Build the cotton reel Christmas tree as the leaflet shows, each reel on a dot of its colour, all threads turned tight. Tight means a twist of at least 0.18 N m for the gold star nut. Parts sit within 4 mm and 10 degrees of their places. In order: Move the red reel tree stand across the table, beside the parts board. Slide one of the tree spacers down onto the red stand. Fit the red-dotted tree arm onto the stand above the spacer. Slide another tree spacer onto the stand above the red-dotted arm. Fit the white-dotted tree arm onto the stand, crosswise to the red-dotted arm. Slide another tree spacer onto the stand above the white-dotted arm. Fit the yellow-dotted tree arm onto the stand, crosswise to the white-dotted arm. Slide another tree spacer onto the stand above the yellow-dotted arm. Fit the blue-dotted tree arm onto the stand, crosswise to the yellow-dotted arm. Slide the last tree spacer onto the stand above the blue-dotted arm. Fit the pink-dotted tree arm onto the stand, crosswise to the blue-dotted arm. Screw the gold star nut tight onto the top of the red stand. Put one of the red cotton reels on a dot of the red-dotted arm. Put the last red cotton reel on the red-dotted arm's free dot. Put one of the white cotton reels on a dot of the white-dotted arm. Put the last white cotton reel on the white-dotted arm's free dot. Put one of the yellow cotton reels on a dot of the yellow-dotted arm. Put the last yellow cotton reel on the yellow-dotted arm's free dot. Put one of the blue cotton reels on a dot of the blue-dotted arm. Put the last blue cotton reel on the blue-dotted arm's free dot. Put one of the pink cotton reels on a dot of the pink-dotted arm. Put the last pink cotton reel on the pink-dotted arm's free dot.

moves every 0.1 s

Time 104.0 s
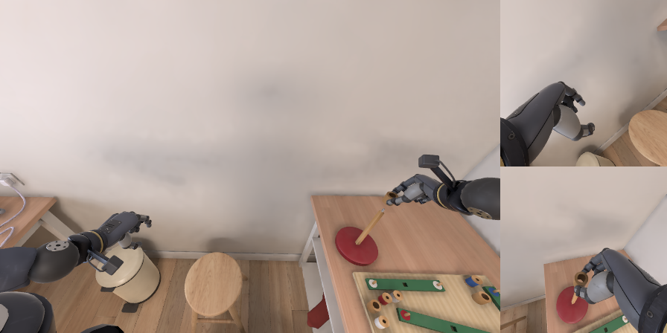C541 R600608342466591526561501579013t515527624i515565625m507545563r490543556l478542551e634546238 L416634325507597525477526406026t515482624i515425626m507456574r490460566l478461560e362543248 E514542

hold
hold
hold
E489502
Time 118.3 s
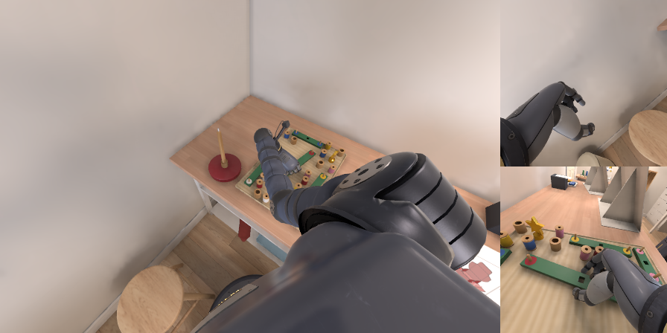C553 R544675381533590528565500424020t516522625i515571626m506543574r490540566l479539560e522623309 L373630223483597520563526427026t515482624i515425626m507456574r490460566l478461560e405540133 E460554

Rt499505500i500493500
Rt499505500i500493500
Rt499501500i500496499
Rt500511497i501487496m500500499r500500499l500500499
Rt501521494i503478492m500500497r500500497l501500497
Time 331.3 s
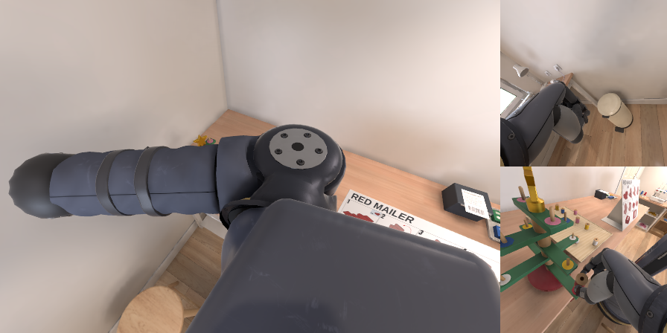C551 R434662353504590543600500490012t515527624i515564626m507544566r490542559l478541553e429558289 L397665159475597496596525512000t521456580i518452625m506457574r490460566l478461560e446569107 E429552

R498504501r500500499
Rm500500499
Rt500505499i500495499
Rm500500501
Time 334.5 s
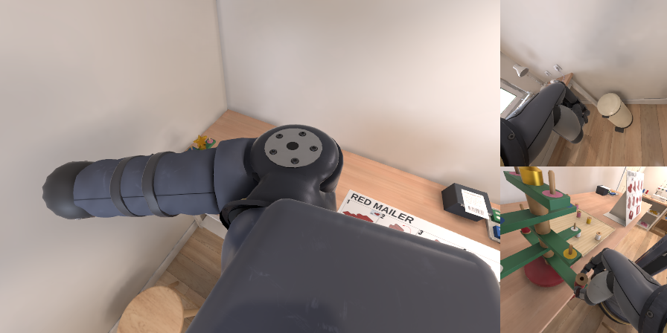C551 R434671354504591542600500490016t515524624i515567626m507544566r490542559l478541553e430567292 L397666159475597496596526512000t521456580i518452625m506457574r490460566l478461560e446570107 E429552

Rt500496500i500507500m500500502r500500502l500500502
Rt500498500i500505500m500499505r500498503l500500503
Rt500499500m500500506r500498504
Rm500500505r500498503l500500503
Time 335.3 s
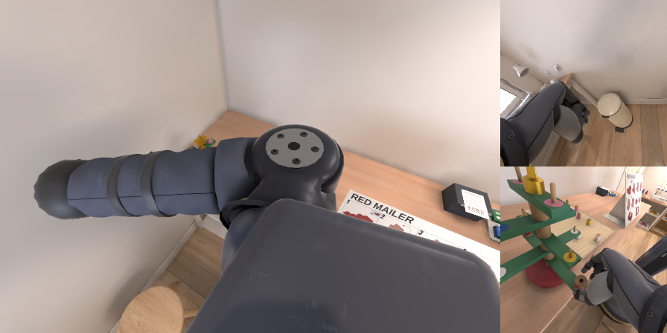C551 R434669354504591542600500490022t515521624i515572626m507543573r490540565l478540558e429564291 L397666159475597496596526511000t521456580i518452625m506457574r490460566l478461560e446570107 E429552

R507472499498500500500e496471496
R518464499495499499500l501499501e496461499
R530458500493499499500e499451501
R541458503491499499500e502452505
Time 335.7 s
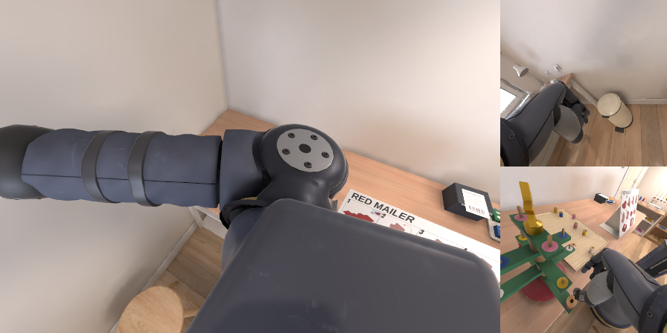C551 R442653353504593536600499492022t515521624i515572626m506543574r490540566l479540559e428547290 L397665159475597496596526512000t521456580i518452625m506457574r490460566l478461560e446569107 E429552

R547461509490499499500l500499501
R552470516490500499500
R553478523490500499500
R553485529490499498500
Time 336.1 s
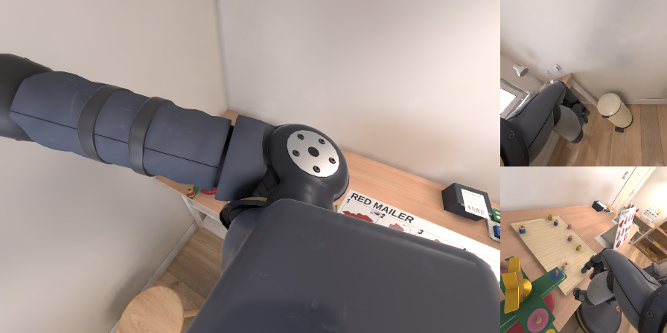C551 R467639361505598519600497493022t515521624i515572626m506543574r490540566l478539560e431531301 L397665159475597496596526512000t521456580i518452625m506457574r490460566l478461560e446569107 E429552

R552489533490499498500
R551492537490500498500e514502546
R549492540490500498500e512513540
R546491543490499499500e513520538
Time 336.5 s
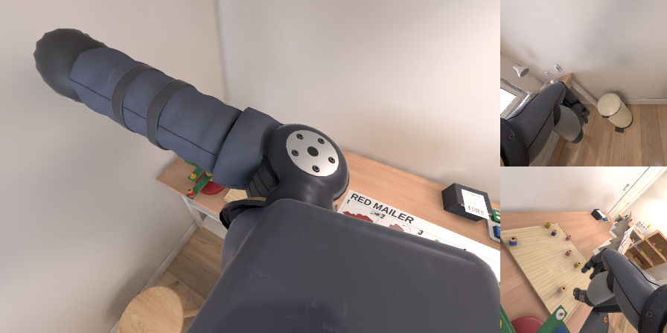C551 R489635377507600503600493495022t515521624i515572626m506543574r490540566l478539560e437532322 L397666159475597496596526511000t521456580i518452625m506457574r490460566l478461560e446570107 E429552

R543491545489499499500e515524537
R541492546489499498500e517532536
R539493545489499498500e520537535
R532495536492499499500e519531528
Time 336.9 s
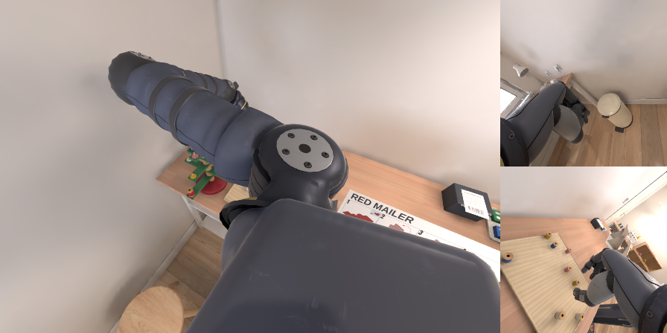C551 R507632397509599487599490497022t515521624i515573626m506543574r490540566l478539560e445546338 L397666159475597496596526511000t521456580i518452625m506457574r490460566l478461560e446570107 E429552

R522496525495499499500e516521521
R512497513497500499500e510513511
R504498503499500500500
hold
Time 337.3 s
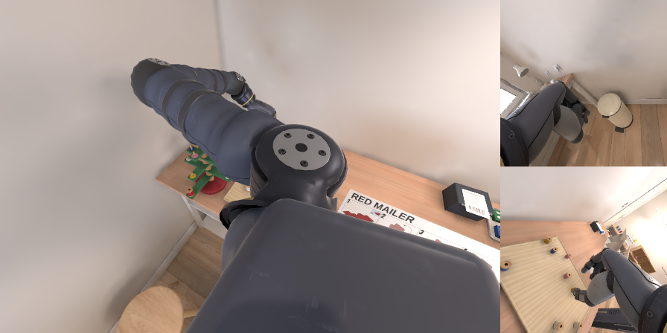C551 R512630402510598483599490498022t515521624i515572626m506543574r490540566l478539560e450551344 L397665159475597496596526512000t521456580i518452625m506457574r490460566l478461560e446569107 E429552

hold
hold
hold
R499501501
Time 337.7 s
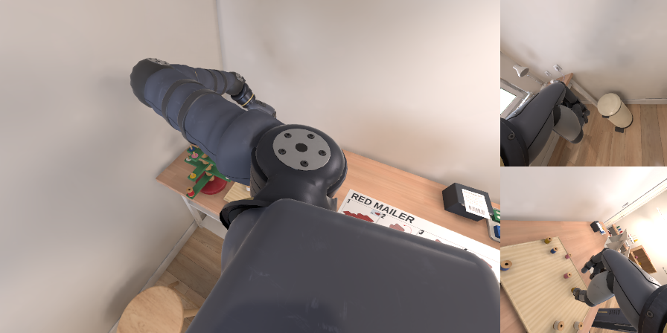C551 R511630402510598483599490498022t515521624i515573626m506543574r490540566l478539560e449551344 L397665159475597496596526511000t521456580i518452625m506457574r490460566l478461560e446569107 E429552

hold
hold
hold
R501501500
R502501500501500500500
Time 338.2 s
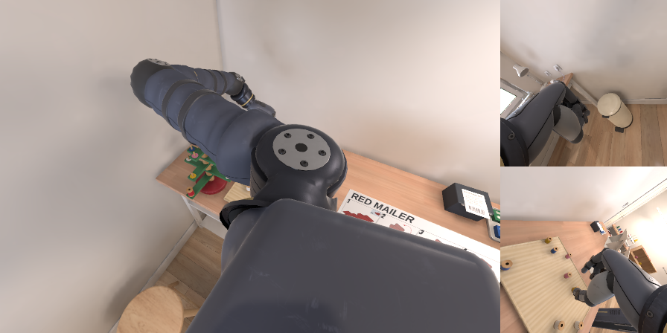C551 R511630402510598483599490498022t515521624i515572626m506543574r490540566l478539560e450551344 L397665159475597496596526512000t521456580i518452625m506457574r490460566l478461560e446569107 E429552

R504502500502501499500e499508499
R507503499502501499500e498512497
R510504499503501499500e499514498
R512503499504502498500e498516496
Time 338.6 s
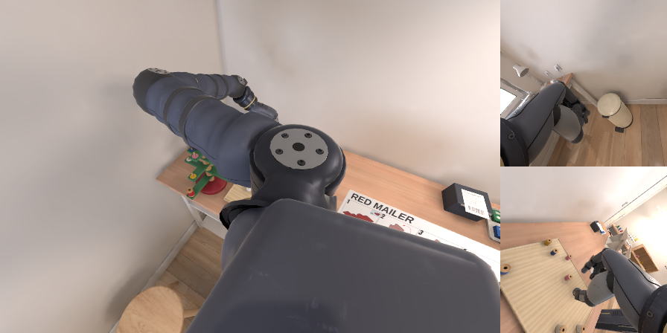C551 R514632402511598486599489496022t515521624i515572626m506543574r490540566l478539560e449556343 L397666159475597496596526512000t521456580i518452625m506457574r490460566l478461560e446569107 E429552

R514503500505502498500e498522494
R516504501506501498500e498526492
R517503502508501497500e500528493
R518502504509501497500e501531491
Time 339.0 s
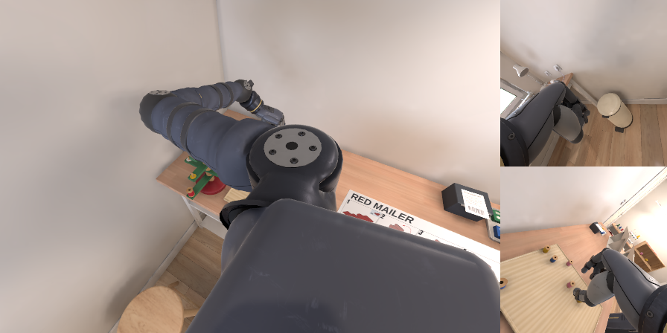C551 R520634402514599494599486493022t515521624i515572626m506543574r490540566l478539560e448567340 L397666159475597496596526512000t521456580i518452625m506457574r490460566l478461560e446570107 E429552

R519500506511499496500e503534490
R520499508512497496500e505537488
R518497510512496496500e508539486
R516494513513494496500e511541484
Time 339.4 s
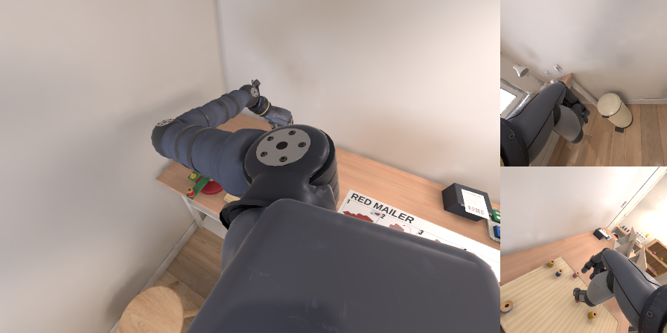C551 R530633407519597513598481493022t515521624i515572626m506543574r490540566l478539560e451583335 L397666159475597496596526512000t521456580i518452625m506457574r490460566l478461560e446569107 E429552

R514491515515492496500e514542482
R510490516515489495500e517543480
R504488517515486495500e521543478
R498487518515484496500e525542476
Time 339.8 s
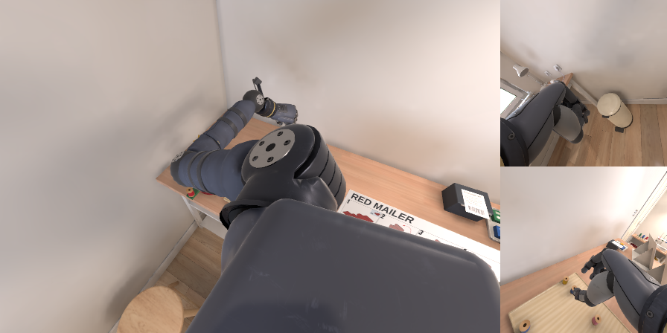C551 R534628415522590538597475504022t515521624i515573626m506543574r490540566l478539560e458602327 L397666159475597496596525511000t521456580i518452625m506457574r490460566l478461560e446569107 E429552

R491487518514482496500e529540475
R484488516513479496500e533538473
R477491513511477497500e537536470
R471494508510475497500e540533470
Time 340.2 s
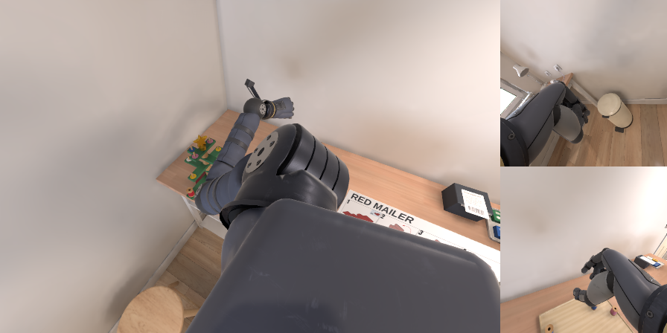C551 R527623423511580559590467528022t515521624i515573626m506543574r490540566l478539560e473619315 L397666159475597496596526512000t521456580i518452625m506457574r490460566l478461560e446570107 E429552

R466498503508474498500e543529469
R464505499505473498500e546525470
R467512495502474497500e549520473
R470519491499475496500e552515476
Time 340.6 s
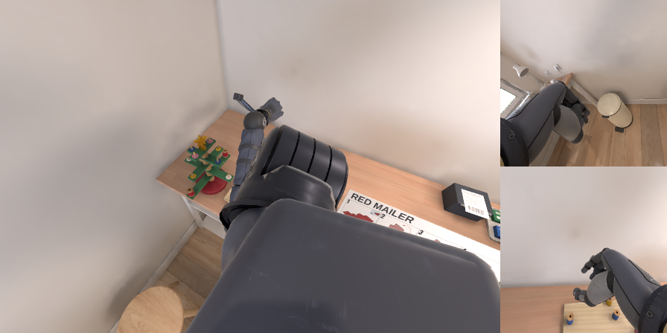C551 R511624423490575565571460558022t515521624i515573626m506543574r490540566l478539560e493629303 L397666159475597496596525512000t521456580i518452625m506457574r490460566l478461560e446569107 E429552

R473524487497476496500e553510477
R476529481495477496500e552505478
R478531476493478497500e551501479
R481532471492479498500e549498480
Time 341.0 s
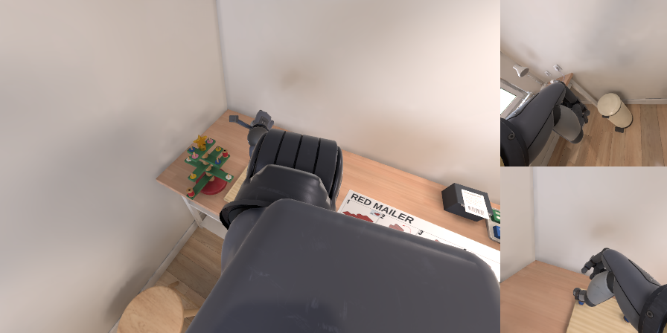C551 R499637414473580553544461581022t515521624i515573626m506543574r490540566l478539560e515632293 L397666159475597496596526512000t521456580i518452625m506457574r490460566l478461560e446570107 E429552

R485533468491480499500e547495481
R489533466491482499500e545491482
R493531464490484499500
R496529463490486500500
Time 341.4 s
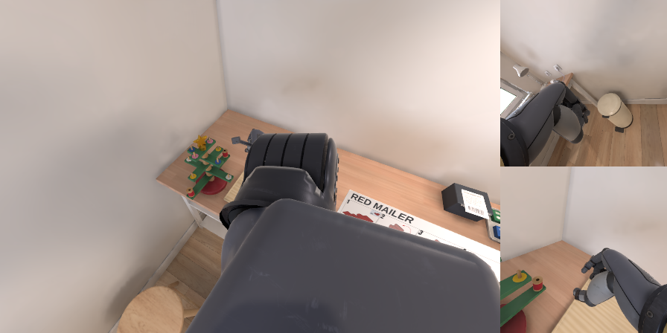C551 R493652398464587533518473594022t515521624i515573626m506543574r490540566l478539560e534629285 L397666159475597496596526512000t521456580i518452625m506457574r490460566l478461560e446570107 E429552

R498527463490487501500
R501523464490489501500
R503520467490491500500
R504517470491492500500
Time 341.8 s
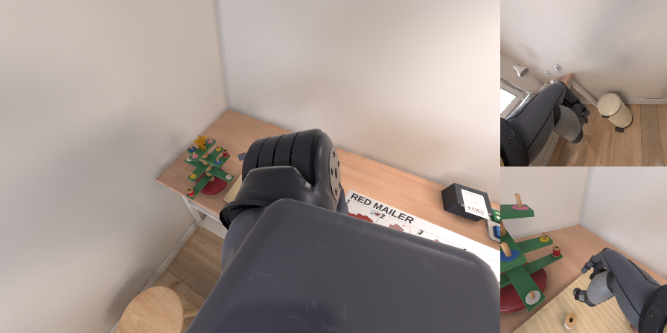C551 R493663381460591513502487599022t515521624i515573626m506543574r490540566l478539560e548623279 L397666159475597496596526512000t521456580i518452625m506457574r490460566l478461560e446570107 E429552

R504514473492493501500
R504512477494495501500
R504509481495496501500
R503507485495497501500
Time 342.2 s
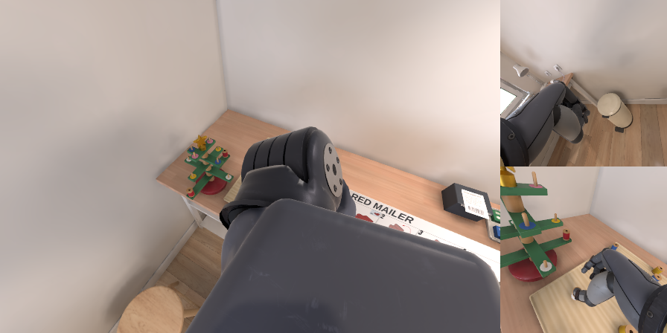C551 R495668370458591500494497600022t515521624i515573626m506543574r490540566l478539560e555618275 L397666159475597496596526512000t521456580i518452625m506457574r490460566l478461560e446570107 E429552

R502504490
R501502496
R500501499499500500500
hold
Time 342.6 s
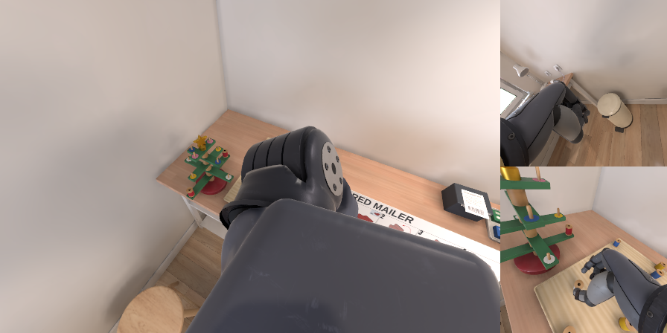C551 R496669367458591497493499600022t515521624i515573626m506543574r490540566l478539560e557617274 L397666159475597496596526512000t521456580i518452625m506457574r490460566l478461560e446570107 E429552

hold
R501507502e508496507
R501515503e512494513
R500521504500499500500e510496515
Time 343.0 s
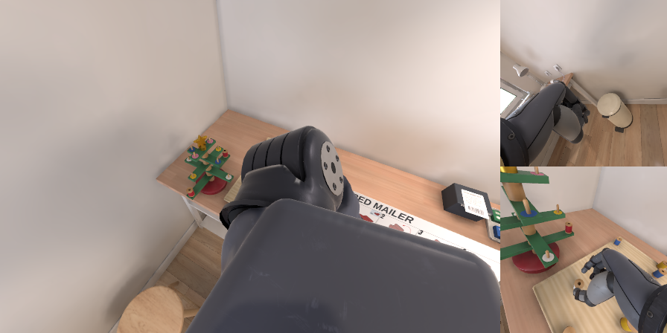C551 R496672368458591497493500600022t515521624i515573626m506543574r490540566l478539560e560615278 L397666159475597496596526512000t521456580i518452625m506457574r490460566l478461560e446570107 E429552

R500524505e506498515
R501524504500500499500e501501512
R501522502
R500517501
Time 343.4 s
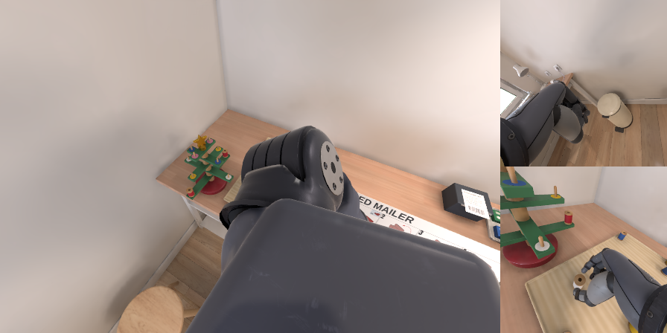C551 R496683369458591496492500600022t515521624i515573626m506543574r490540566l478539560e560616282 L397665159475597496596526511000t521456580i518452625m506457574r490460566l478461560e446569107 E429552

R500511500
R500506500
hold
hold
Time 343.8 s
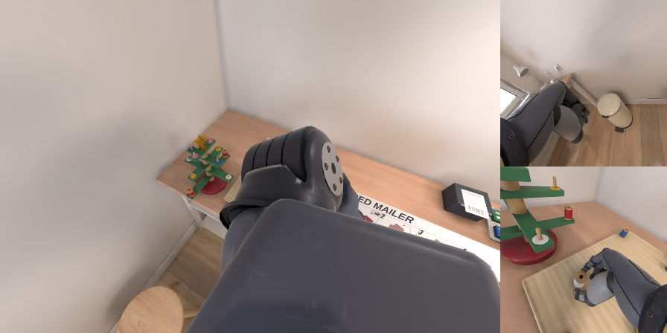C551 R496686369458591496492500600022t515521624i515573626m506543574r490540566l478539560e559616283 L397666159475597496596526512000t521456580i518452625m506457574r490460566l478461560e446569107 E429552

hold
hold
hold
R500499500
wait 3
Rt500504500i500494499
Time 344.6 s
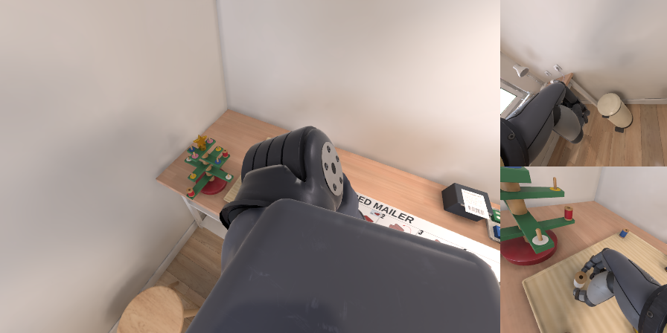C551 R496686369458591497492500600021t515522624i515572626m506543574r490540566l478539560e559616283 L397666159475597496596526512000t521456580i518452625m506457574r490460566l478461560e446569107 E429552

hold
R499500500t500504500i500494500
Rt500504500i500496500
Ri500496500
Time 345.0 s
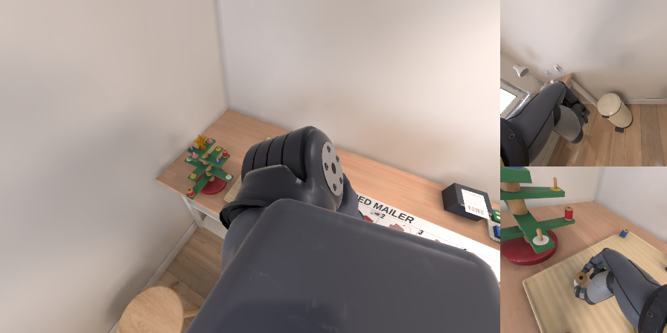C551 R496686369458591496492500600013t515527624i515566625m506543574r490540566l478539560e559616283 L397666159475597496596526512000t521456580i518452625m506457574r490460566l478461560e446569107 E429552

Rt500503500i500495500
Rt500501500i499500500
Rt500504499i500496499l501500499
Rt501509498i501492497m500500497r500501498l501501498
Rt501512497i502488496r500500497l501500497
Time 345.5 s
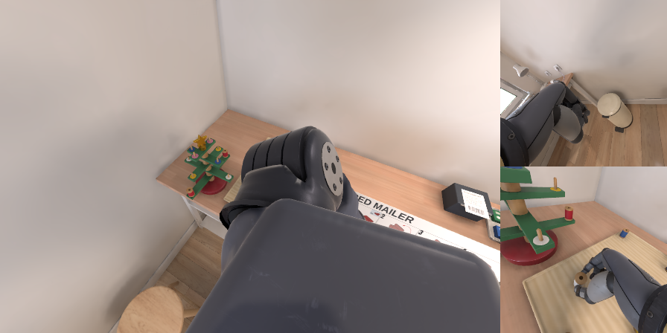C551 R496686369458591497492500600011t515528624i515564625m506544573r490540566l479539559e559616283 L397666159475597496596526512000t521456580i518452625m506457574r490460566l478461560e446569107 E429552

Rm500500497r500500497l501500497
Rt501512497m500500497r500500497l501500497
Rm500500497r500500497
Rm500500497r500500497l500500498
